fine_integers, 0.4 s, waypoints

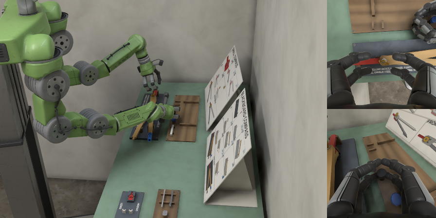R 578 235 28, 53 71 -46, 80 -60 1, 0, tips 18 -6 146, 18 7 146, -18 14 147, -18 -14 146. L 511 382 90, 30 -12 -95, -37 -93 0, 40, tips 18 28 130, 18 -28 131, -18 -28 131, -18 28 131. Base. Camera 292 -1435 1035, 12 85 -51, 99 -16 -4
57768,23476,2792,-21006,-10578,-12773,0,1842,-591,14607,1842,697,14601,-1842,1415,14650,-1842,-1394,14634,51090,38166,9012,29900,-5655,4867,4030,1810,2814,13026,1842,-2817,13057,-1842,-2808,13056,-1842,2835,13070,0,0,0

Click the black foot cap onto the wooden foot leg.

57700,23447,4077,-21006,-10577,-12773,0,1842,-491,14507,1842,391,14450,-1842,912,14456,-1842,-909,14448,50834,35717,8200,29883,-5632,4726,3059,1810,2314,13026,1842,-2317,13057,-1842,-2308,13056,-1842,2335,13070,3,10,1
